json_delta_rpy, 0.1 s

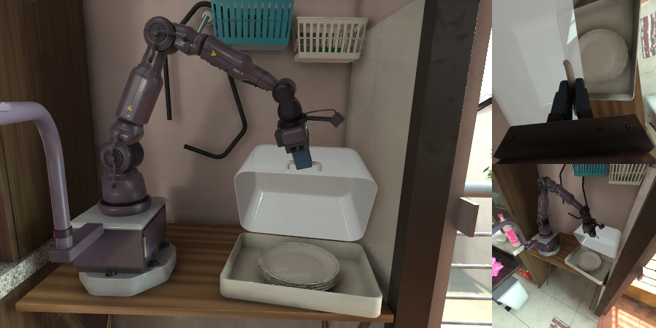R 451 1 1106, 32 20 -93, -16 -95 -26, 10. Camera 324 -729 1249, -2 98 -20, 100 2 2

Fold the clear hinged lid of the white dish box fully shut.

{"arm": {"position": {"x": -1.9, "y": -13.6, "z": -8.1}, "rotation": {"roll": 2.7, "pitch": -0.6, "yaw": 0.2}, "grip": 0.08}}
